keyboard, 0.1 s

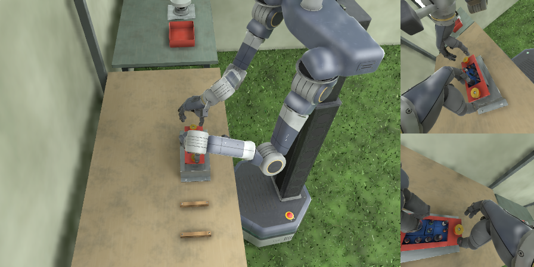R -42 1014 900, -2 100 0, -92 -2 40, 59, tips 15 10 124, 24 84 125, 7 84 125, -10 40 66, -21 39 59. L -30 1014 740, -4 100 -1, 17 0 -98, 59, tips 18 -10 125, 24 -83 126, 5 -86 125, -9 -40 62, -22 -41 56. Base. Camera 1154, -1 77 63, 100 1 0

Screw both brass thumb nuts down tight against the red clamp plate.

R> a11 r15 w13 i1 e2 j3 L> a3 r20 s13 k2 j6 thumb -1 0 0
